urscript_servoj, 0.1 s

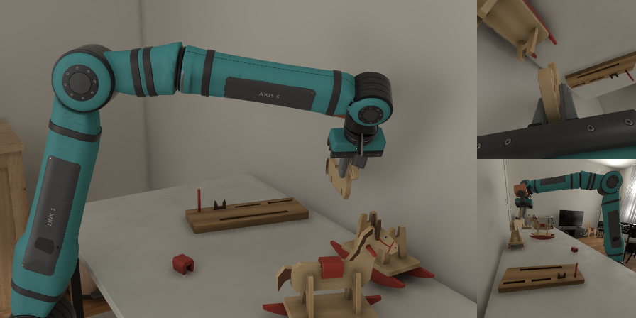R joints 51 11 88 32 87 -101, 586 -467 991, 37 38 -85, -72 69 0, 12. Camera -505 -1079 1410, 72 62 -30, 65 -76 0
servoj([0.8953, 0.1910, 1.5312, 0.5593, 1.5097, -1.7690])
rq_move(227)

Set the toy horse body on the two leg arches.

servoj([0.9309, 0.3129, 1.3618, 0.5215, 1.6810, -1.9592])
rq_move(254)
